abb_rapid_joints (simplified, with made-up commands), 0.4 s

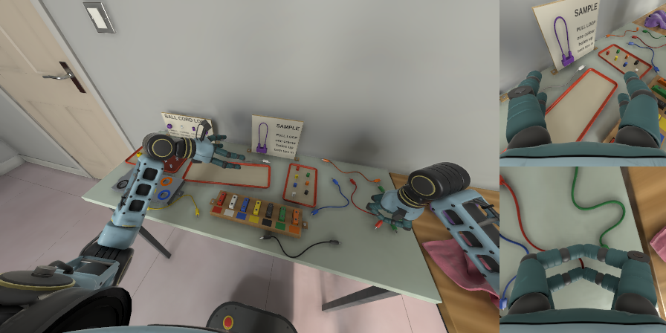R joints 29 53 -24 109 51 -102 146, 482 -338 27, 19 -9 -98, -47 -88 -1, 0, tips 19 -3 110, 19 6 111, -19 5 110, -19 -5 111. L joints 15 29 1 117 64 -72 66, 547 185 143, 63 -62 -47, -70 -71 0, 112, tips 19 66 131, 19 -66 131, -19 -66 131, -19 65 131. Torso joints 591. Base. Camera 131 18 514, 69 16 -71, 22 -97 0
T_ROB_R: MoveAbsJ [28.5,52.7,-23.9,108.9,51.1,-101.7,146.3], v10, fine, tool0;
T_ROB_R: g_MoveTo 0.0;
T_ROB_R: Set_thumb [18.6,-3.1,110.2];
T_ROB_R: Set_index [18.6,5.8,111.2];
T_ROB_R: Set_middle [-18.6,5.4,110.3];
T_ROB_R: Set_ring [-18.6,-5.5,110.5];
T_ROB_L: MoveAbsJ [14.9,29.3,1.3,116.9,63.8,-71.9,65.7], v10, fine, tool0;
T_ROB_L: g_MoveTo 111.7;
T_ROB_L: Set_thumb [18.7,65.6,131.1];
T_ROB_L: Set_index [18.6,-65.8,131.4];
T_ROB_L: Set_middle [-18.6,-65.6,131.2];
T_ROB_L: Set_ring [-18.6,65.1,131.0];
Set_torso [590.9];
Set_base [0.0,0.0,0.0];

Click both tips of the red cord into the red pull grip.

T_ROB_R: MoveAbsJ [41.3,49.1,-22.9,102.1,58.3,-104.5,130.0], v200, fine, tool0;
T_ROB_R: Set_thumb [18.6,11.5,96.3];
T_ROB_R: Set_index [18.6,-15.8,88.2];
T_ROB_R: Set_middle [-18.6,-14.4,89.6];
T_ROB_R: Set_ring [-18.6,15.0,89.2];
T_ROB_L: g_MoveTo 80.9;
T_ROB_L: Set_thumb [18.7,45.4,131.4];
T_ROB_L: Set_index [18.6,-47.6,131.8];
T_ROB_L: Set_middle [-18.6,-46.4,131.6];
T_ROB_L: Set_ring [-18.6,45.8,131.4];
Set_base [0.1,0.0,0.0];
